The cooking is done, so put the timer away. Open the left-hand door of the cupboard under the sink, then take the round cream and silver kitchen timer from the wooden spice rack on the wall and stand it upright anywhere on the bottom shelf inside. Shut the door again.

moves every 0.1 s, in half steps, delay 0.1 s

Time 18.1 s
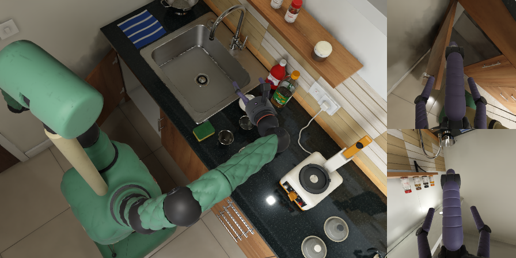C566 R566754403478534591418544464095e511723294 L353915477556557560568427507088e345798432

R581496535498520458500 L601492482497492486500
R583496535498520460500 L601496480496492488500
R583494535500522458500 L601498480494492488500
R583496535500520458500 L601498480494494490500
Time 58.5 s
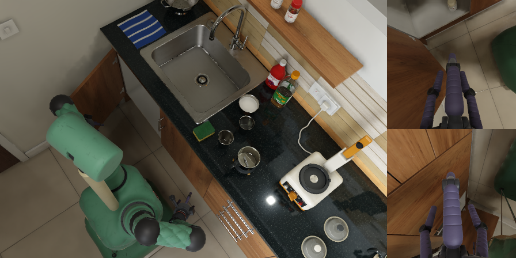C566 R527987352528571565473571435084e526862288 L390982459542585533565498424042e380845424

L395422470500512502500
L393422474500514502500
L391422480500514502500
L389422484498516502500
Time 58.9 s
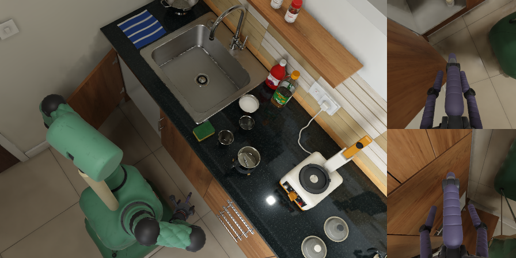C566 R527987352528571565473571435084e526862288 L372968454543585530559499420042e376836419

L388422488498516502500
L388424492498516502500
L390434510502518498500
L391450532504518492500
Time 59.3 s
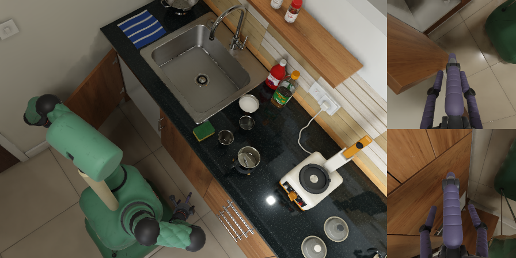C566 R527987352528571565473571435084e526862288 L352954451544586526551499414042e373831416

L409482565509518482500
L430514589511514474500
L460542603513512470500
L482556603513510472500
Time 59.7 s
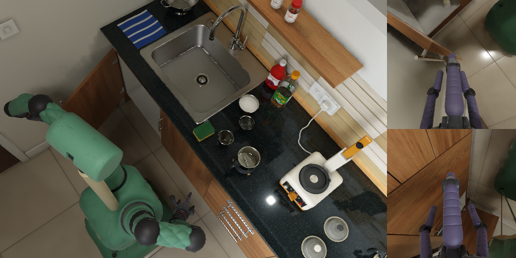C566 R527987352528571565473571435084e526862288 L335949461554581524542499409042e361841420

L507562588513506478500
L525562571511504484500
L540558552
L547554536504500496500
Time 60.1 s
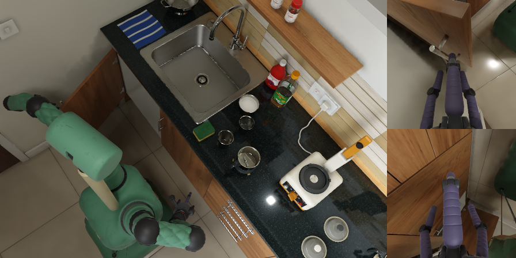C566 R527987352528571565473571435084e526862288 L334960477567570526537499407042e352860429

L547548526
L543542518
L530528511
hold
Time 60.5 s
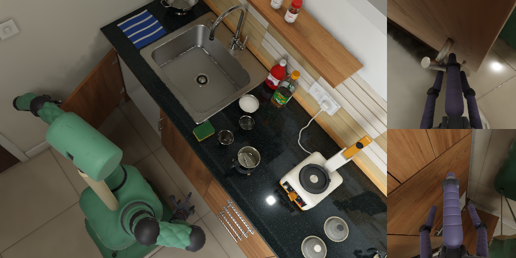C566 R527987352528571565473571435084e526862288 L342969482568568527537500407042e353866432

L504500500
hold
hold
hold
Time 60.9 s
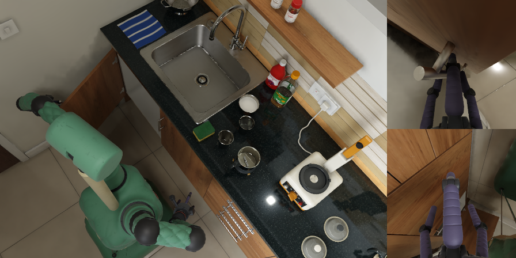C566 R527987352528571565473571435084e526862288 L344971483568568527537500407042e353867433

hold
L500496498500500500460
L500496498500500500460
L500496498500500500460
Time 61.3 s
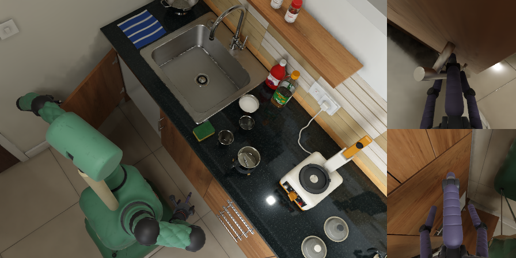C566 R527987352528571565473571435084e526862288 L344971483568568527537500407042e353867433

L500496498500500500460
L500496500
hold
L508496494
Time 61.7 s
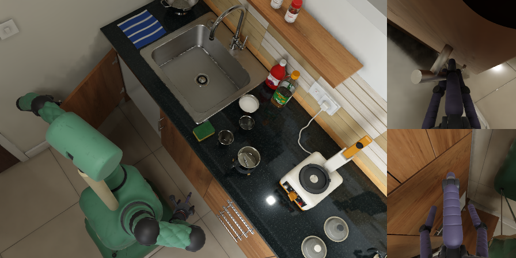C566 R527987352528571565473571435084e526862288 L344971483568568526537499407019e353867433

L531496481502498500500e516480491
L557496466502494500500e527466485
L584496451502494500500
L600496446500492500500
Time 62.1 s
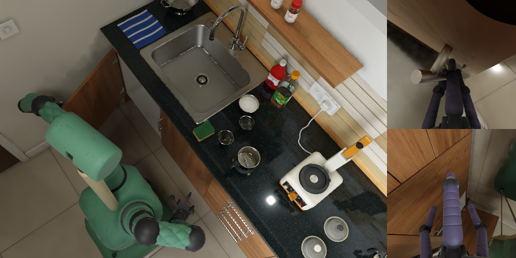C566 R527987352528571565473571435084e526862288 L348971480567568528539500408019e355864432

L610496446500492500500
L614496450500492500500
L618496457500494500500
L620496463500494500500
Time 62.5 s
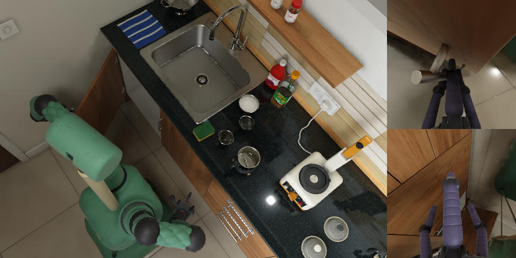C566 R527987352528571565473571435084e526862288 L366971470565568533545500411019e363854428

L621496469500492500500
L621496475500490500500
L621496481500490500500
L621496487502492500500
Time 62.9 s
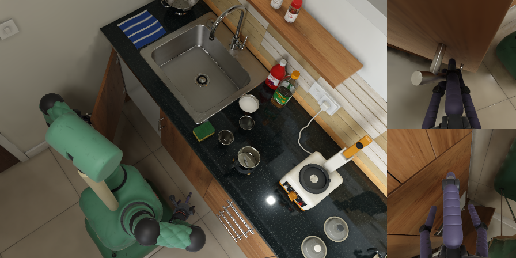C566 R527987351528571565473571435084e526862288 L387971463563568536550499414019e372847426

L622496493502492500500
L622496499502492500500
L620496505500492500500e564492494
L620496511500492502500
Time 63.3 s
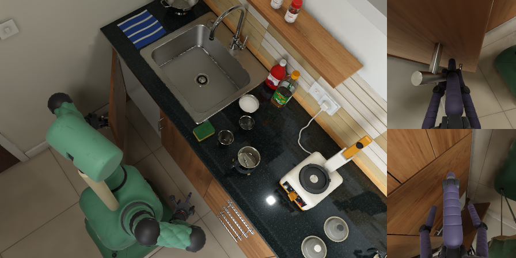C566 R527987351528571565472571435084e526862288 L409971461561568541557500417019e381844425

L619496517500492502500
L617496523500492500500
L615496527502492500500
L613496532502492500500
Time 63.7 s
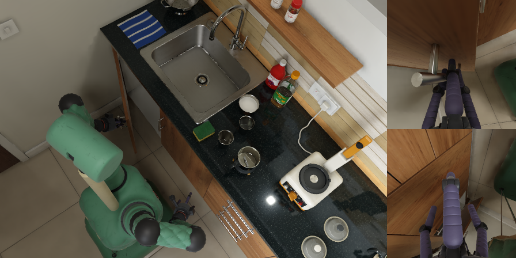C566 R527987351528571565472571435084e526862288 L431971463557569545562499421019e393843424

L613496538502492500500
L608496542502492500500
L602496546502492500500
L590496546502492500500
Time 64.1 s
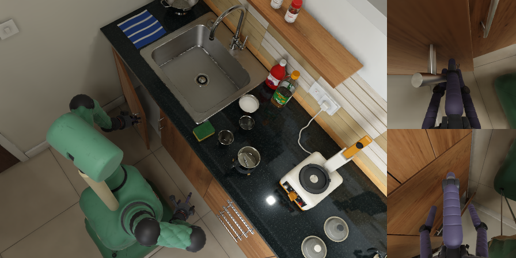C566 R527987351528571565472571435084e526862288 L452971469555568548566499425019e404845425

L573496539
L555496532502496502500
L537496525
L525496519500498502500
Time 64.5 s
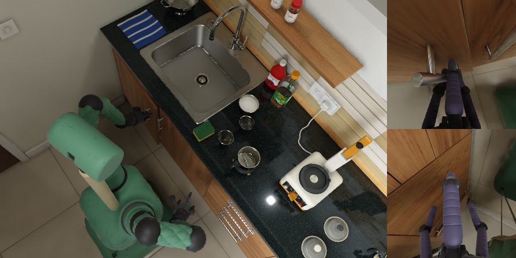C566 R527987352528571565472571435084e526862288 L467971476553568551570499428019e412848426

L516496513
L510496508
hold
L500496504
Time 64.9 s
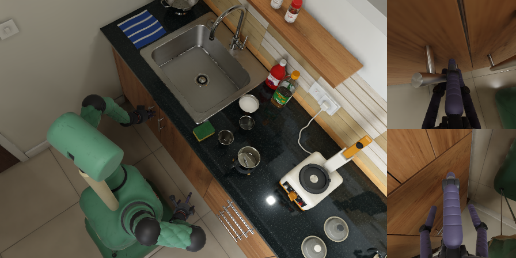C566 R527987352528571565473571435084e526862288 L471971479552568551571499429019e415849427

L498496502502500500500
hold
hold
hold
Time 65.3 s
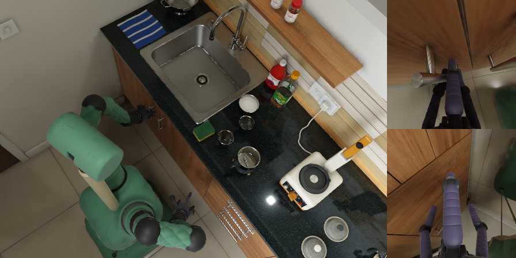C566 R527987352528571565472571435084e526862288 L472971479552568551571499429019e415849427

L500496502502500500527
hold
hold
hold
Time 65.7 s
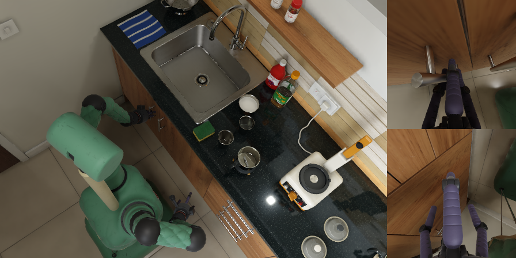C566 R527987352528571565472571435084e526862288 L472971479552568551571499429019e415849427

hold
hold
L496490498500500500500
L484478487e489484478
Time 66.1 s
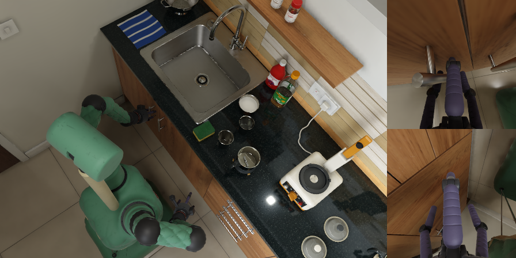C566 R527987352528571565472571435084e526862288 L472971479552568552571500429044e415849427

L471462473e479466463
L458444454
L448430444
L444424442
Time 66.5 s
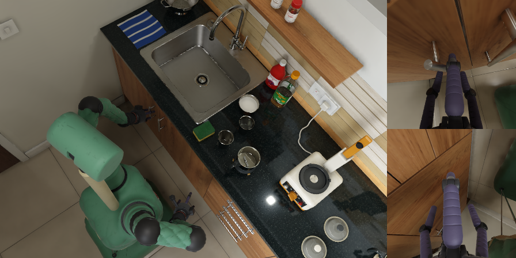C566 R527987352528571565472571435084e526862288 L467966475552568552571500429046e412843421

L446428444498500500500
L458442454
L469460467
L485478483
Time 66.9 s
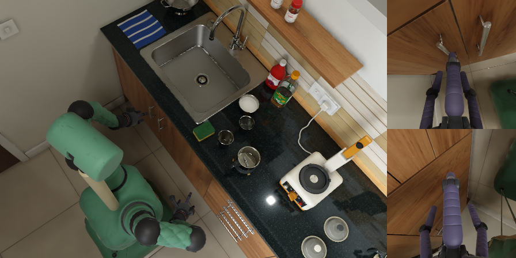C566 R527987352528571565472571435084e526862288 L458953465551569552571500430046e406830409

hold
hold
hold
hold
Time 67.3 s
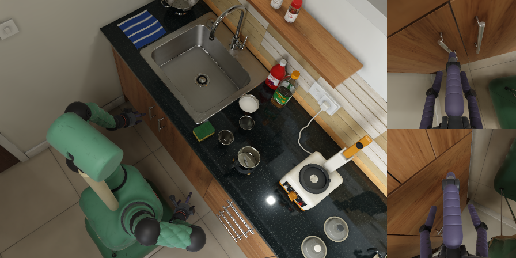C566 R527987352528571565472571435084e526862288 L456951463552569551571499429046e405828407

hold
hold
hold
hold
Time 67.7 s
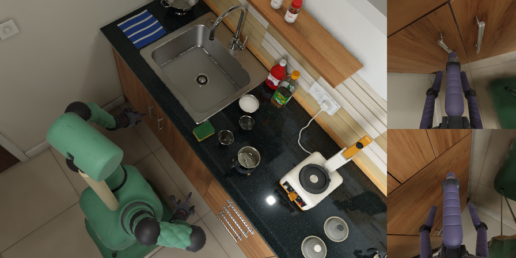C566 R527987352528571565473571435084e526862288 L456951463552569551571499429046e405828407

hold
hold
hold
hold
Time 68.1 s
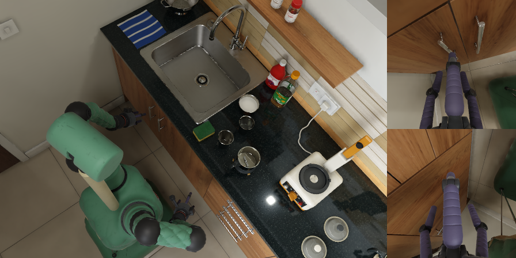C566 R527987352528571565472571435084e526862288 L456951463552569551571499429046e405828407

hold
hold
hold
hold
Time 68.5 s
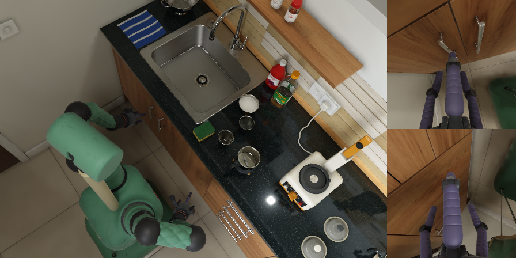C566 R527987352528571565472571435084e526862288 L456951463552569551571499429046e405828407

done
